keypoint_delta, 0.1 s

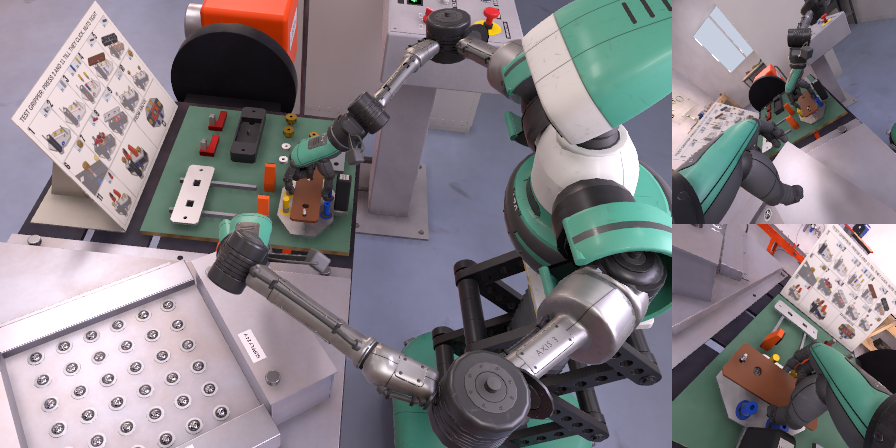R 6 889 925, -1 100 -3, -100 0 6, 34, tips 15 12 124, 15 77 125, 6 45 63, -10 43 56, -22 42 50. L -67 772 637, -1 98 21, 2 21 -98, 67, tips 15 -6 125, 24 -88 126, 6 -88 125, -10 -40 66, -21 -39 59. Base. Camera 951, 5 73 68, 100 -7 0

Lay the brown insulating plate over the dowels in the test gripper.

R500516502485501498516501496t500515498i502484497m500500500r500499500l500500500 L500500500500501496500499505t500500500i500500500m500500500r500500500l500500499 B500500500
